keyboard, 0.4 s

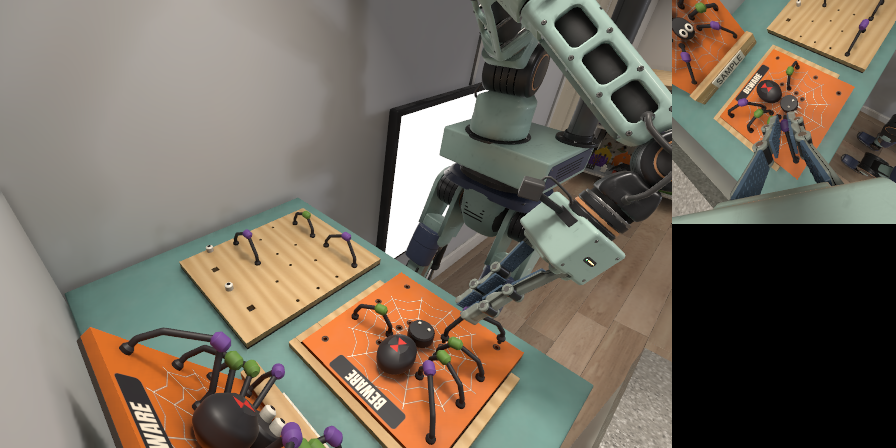R 206 387 362, -58 82 1, 0 0 100, 14. Camera 486, 1 57 82, 100 -2 0

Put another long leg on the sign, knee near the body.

> f5 x6
